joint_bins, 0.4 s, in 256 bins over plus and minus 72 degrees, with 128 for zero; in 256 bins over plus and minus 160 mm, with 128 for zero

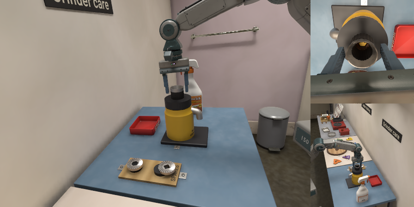R joints 31 34 16 78 -9 71 85, 597 -202 1103, -2 2 -100, 99 -16 -2, 67. Torso joints 568. Base. Camera 633 489 1320, 8 -93 -36, -99 -4 -12

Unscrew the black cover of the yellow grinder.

116 127 110 128 138 127 212 155 128 128 128 128
